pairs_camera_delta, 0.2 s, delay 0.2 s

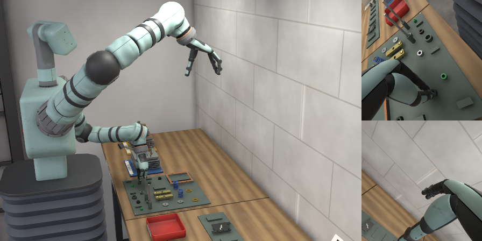R 69 -153 1433, 3 95 31, 97 -10 22, 81, tips 13 -10 103, 18 89 104, 3 90 105. L -177 255 1984, -15 86 49, -49 -50 72, 0, tips 13 -30 105, 14 -43 105, 6 -37 57. Base. Camera 1756, -3 -95 -30

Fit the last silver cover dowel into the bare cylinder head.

R: position x=+0 y=+0 z=+0 rotation rx=+0.0 ry=+0.0 rz=-0.1 | L: position x=+0 y=-4 z=-2 rotation rx=-1.7 ry=+0.6 rz=-1.5 grip=+1 thumb thumb_x=+1 thumb_y=-8 thumb_z=-2 index index_x=+1 index_y=+4 index_z=-2 middle middle_x=+0 middle_y=+0 middle_z=+0 | base forward=+0 left=+0 turn_left=+0.0
